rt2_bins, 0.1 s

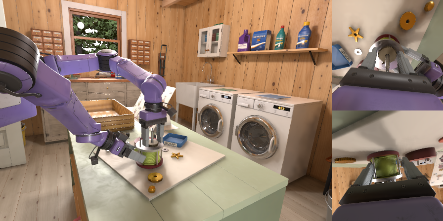R 492 203 52, 66 50 -56, -60 80 0, 80. L 553 208 108, 0 0 -100, -71 -71 0, 57. Base. Camera 651 -466 394, -7 97 -23, 100 8 4

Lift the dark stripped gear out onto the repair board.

0 128 128 128 128 128 128 63 128 128 128 128 128 128 210 128 128 128
